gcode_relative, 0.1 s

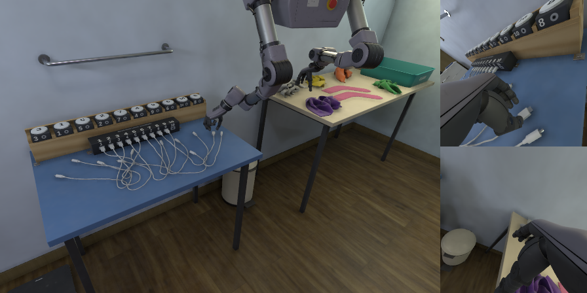R 190 -250 205, 0 0 -100, 100 0 0, 96, tips 15 -12 123, 26 105 124, 5 106 125, -16 106 122, -40 102 103. L 160 316 42, 0 0 -100, -39 -92 0, 24, tips 15 -27 124, 22 -66 125, 5 -66 125, -11 -40 66, -27 -38 59. Base. Camera -964 769 695, 77 -34 -54, -38 -92 4

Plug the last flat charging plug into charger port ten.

T2 G91 G1 X0.0 Y0.0 Z0.0 A0.0 B0.0 C0.0 S24.1
